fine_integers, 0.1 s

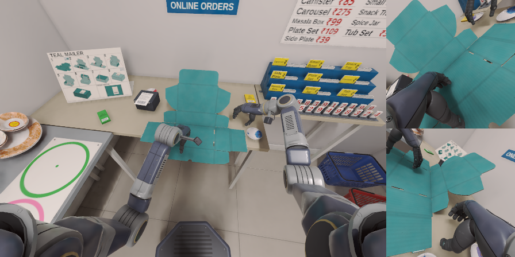R 638 -263 907, 13 15 -98, 59 78 20, 58, tips 15 11 124, 21 83 125, 4 83 125, -12 84 122, -28 86 109. L 512 40 882, 3 0 -100, -96 27 -3, 91, tips 15 7 124, 21 -96 125, 4 -101 125, -12 -101 122, -28 -101 104. Base. Head 0 50. Camera 112 -2 1469, 64 0 -77, 0 -100 0
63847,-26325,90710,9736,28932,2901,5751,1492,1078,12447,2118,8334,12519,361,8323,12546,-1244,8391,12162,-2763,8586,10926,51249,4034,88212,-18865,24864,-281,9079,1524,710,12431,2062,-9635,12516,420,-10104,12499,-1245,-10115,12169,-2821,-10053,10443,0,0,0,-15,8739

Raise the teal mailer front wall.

59846,-27608,91491,9178,29071,2296,8722,1495,-506,12436,2118,9634,12519,363,9894,12536,-1242,9723,12146,-2761,9875,10568,49943,4253,88965,-17712,25344,-1267,6827,1524,-490,12431,2062,-8335,12516,420,-8804,12499,-1245,-8915,12169,-2721,-9153,10843,26,-1,2,-13,8735
